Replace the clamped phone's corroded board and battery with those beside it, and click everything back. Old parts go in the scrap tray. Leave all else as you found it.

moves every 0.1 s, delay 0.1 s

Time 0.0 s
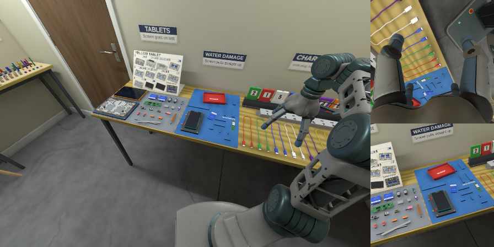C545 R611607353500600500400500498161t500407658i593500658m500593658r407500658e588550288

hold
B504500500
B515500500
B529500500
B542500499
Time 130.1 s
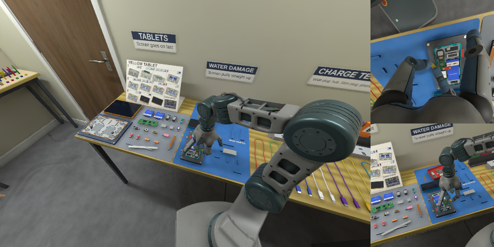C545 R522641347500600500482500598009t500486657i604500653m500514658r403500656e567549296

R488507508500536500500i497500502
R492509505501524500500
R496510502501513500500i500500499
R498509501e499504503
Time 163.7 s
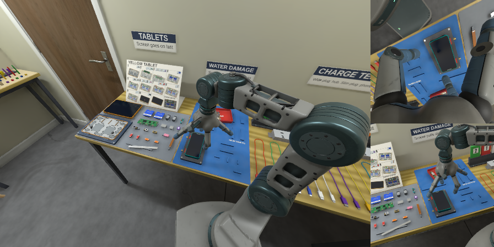C545 R521620348500600500493500600083t500449657i624500638m500551657r376500638e569549294

hold
hold
hold
hold
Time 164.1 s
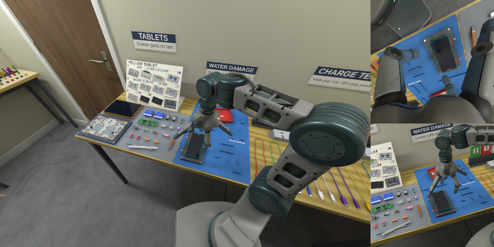C545 R521620348500600500493500600083t500449657i624500638m500551657r376500638e568549294

done
